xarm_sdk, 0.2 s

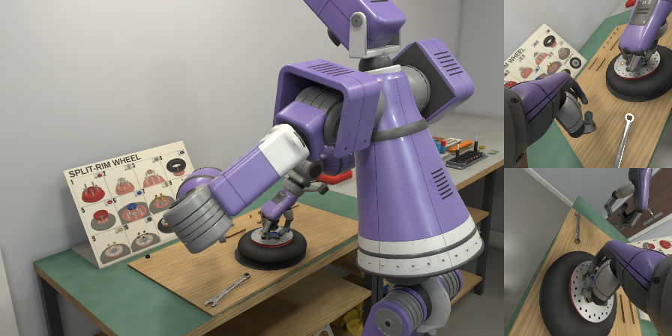R 329 14 68, 13 -5 -99, 25 97 -2, 1, tips 18 35 106, 18 58 109, 7 43 68, -10 40 60. L 356 195 122, 0 0 -100, -86 51 0, 9, tips 17 -30 106, 18 -64 108, 6 -43 74, -10 -40 66. Base. Camera -591 967 709, 69 -65 -31, -70 -71 -5
right.set_servo_cartesian([328.8, 13.9, 67.8, -178.9, 8.0, 165.9])
right.set_gripper_position(9)
right.move_thumb(17.8, 34.9, 105.8)
right.move_index(18.1, 58.3, 108.7)
right.move_middle(6.6, 43.5, 67.8)
right.move_ring(-9.7, 40.3, 59.8)
left.set_servo_cartesian([356.5, 195.4, 121.7, -179.9, 0.0, -120.4])
left.set_gripper_position(76)
left.move_thumb(17.3, -30.2, 106.2)
left.move_index(17.6, -64.1, 108.2)
left.move_middle(6.2, -43.4, 73.7)
left.move_ring(-9.9, -40.1, 65.7)
base.move(0.0, 0.0, 0.0)

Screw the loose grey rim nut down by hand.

right.set_servo_cartesian([328.5, 13.2, 66.7, -182.7, 7.5, 139.5])
right.set_gripper_position(0)
right.move_thumb(18.4, 42.1, 102.0)
right.move_index(20.1, 47.9, 102.5)
right.move_middle(6.6, 43.5, 65.2)
right.move_ring(-9.7, 40.3, 58.5)
left.set_servo_cartesian([356.8, 196.1, 122.1, -179.9, 0.0, -120.4])
left.set_gripper_position(79)
left.move_thumb(17.1, -30.0, 106.3)
left.move_index(18.3, -64.2, 108.2)
left.move_middle(6.2, -43.5, 73.9)
left.move_ring(-9.9, -40.0, 65.8)
base.move(-0.1, 0.2, 0.0)
